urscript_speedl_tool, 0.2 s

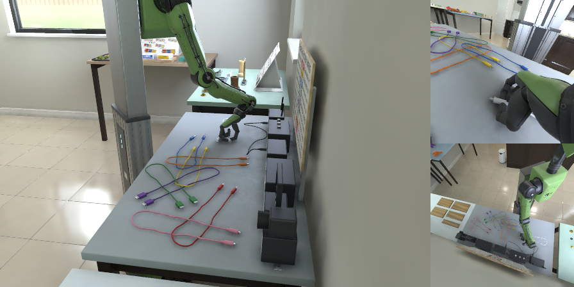R 65 668 1515, 4 93 -35, -99 0 -12, 0, tips 18 36 105, 23 56 108, 7 43 67, -10 41 59. Base. Camera 663, 0 41 91, 100 0 0

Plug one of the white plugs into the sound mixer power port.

speedl(in_tool([0.006, -0.008, -0.022, 0.13, -0.06, 0.03]), a=5)
rq_move(254)
set_thumb([0.003, 0.012, -0.007])
set_index([0.005, -0.012, -0.008])
set_middle([0.000, 0.000, -0.009])
set_ring([0.000, 0.003, -0.007])
set_base([0.000, 0.000, 0.00])
